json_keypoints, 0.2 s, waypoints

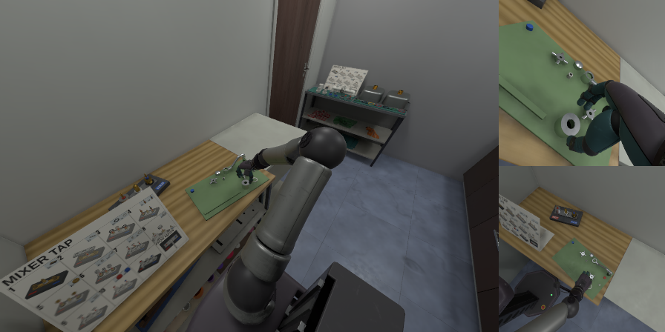R 409 -383 79, 2 0 -100, 100 -3 2, 53, tips 15 13 125, 24 81 125, 6 81 125, -10 40 66, -22 39 59. Base. Camera -7 87 756, 46 -56 -68, -77 -64 0
{"arm": {"points": [406.7, -383.0, 198.5, 372.7, -381.5, 77.7, 446.0, -384.0, 79.3], "thumb": [15.1, 12.6, 124.6], "index": [24.0, 81.0, 124.9], "middle": [6.3, 81.1, 125.3], "ring": [-10.0, 40.5, 65.9], "little": [-21.7, 38.9, 59.3]}, "base": [0.0, 0.0, 0.000]}

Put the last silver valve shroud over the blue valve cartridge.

{"arm": {"points": [406.2, -384.7, 195.2, 371.9, -383.6, 74.5, 445.4, -385.8, 76.0], "middle": [6.3, 81.6, 125.2], "ring": [-10.0, 40.6, 66.0], "little": [-21.5, 38.8, 59.3]}, "base": [-0.1, -0.2, -0.001]}
